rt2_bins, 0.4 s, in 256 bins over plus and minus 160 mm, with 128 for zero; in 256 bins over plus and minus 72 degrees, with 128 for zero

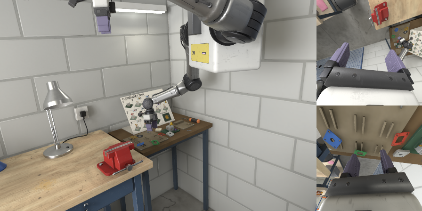R 248 -515 80, -8 12 -99, -64 -77 -5, 55. L 448 -30 691, 0 0 -100, 0 -100 0, 94. Base. Camera 385 841 618, -13 -95 -27, -99 16 -6

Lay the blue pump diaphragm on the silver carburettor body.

0 184 171 107 134 132 172 107 128 128 128 128 128 128 0 128 128 128
